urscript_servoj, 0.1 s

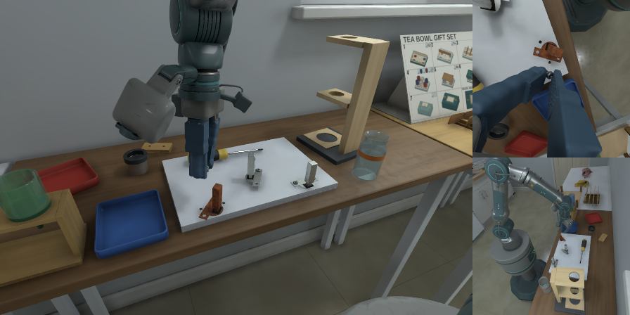R joints -5 17 116 10 53 -43, 460 69 103, -11 13 -99, -65 74 17, 9. Torso joints 55. Base. Camera 88 210 378, 73 -43 -53, -50 -86 1
servoj([-0.0821, 0.3000, 2.0265, 0.1706, 0.9234, -0.7533])
rq_move(228)
set_torso([0.055])
set_base([0.000, 0.000, 0.0000])

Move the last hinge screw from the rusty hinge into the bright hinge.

servoj([-0.0801, 0.2944, 2.0305, 0.1540, 0.9235, -0.8233])
rq_move(232)
